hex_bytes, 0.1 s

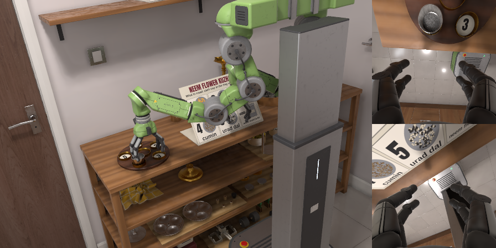R 179 764 1541, 0 100 -1, 100 0 -1, 66, tips 18 -41 147, 18 41 147, -18 41 147, -18 -41 147. L -233 761 1287, 0 100 -1, 84 1 53, 99, tips 18 58 147, 18 -58 147, -18 -58 146, -18 58 146. Base. Camera 883, -4 45 89, 100 9 0

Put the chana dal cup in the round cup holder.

80080080080080080079780080080080080080080080080080080080080080080080080080035A8008008008008008008008008008008008007F16997FF
